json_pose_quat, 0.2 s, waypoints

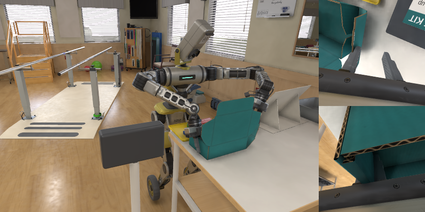R 544 -137 819, 44 4 -90, -7 100 1, 9. L 492 214 906, 11 -42 -90, -6 90 -42, 47. Base. Camera 1340 -657 1399, -88 33 -35, 35 94 1
{"right": {"position": [0.544, -0.137, 0.819], "rotation": [0.224, -0.035, 0.974, 0.011], "gripper": 0.009}, "left": {"position": [0.492, 0.214, 0.906], "rotation": [0.049, -0.043, 0.974, -0.216], "gripper": 0.047}, "base": [0.000, 0.000, 0.000]}

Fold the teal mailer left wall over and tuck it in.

{"right": {"position": [0.544, -0.138, 0.812], "rotation": [0.235, -0.033, 0.971, 0.010], "gripper": 0.002}, "left": {"position": [0.495, 0.181, 0.904], "rotation": [0.051, -0.046, 0.954, -0.293], "gripper": 0.077}}
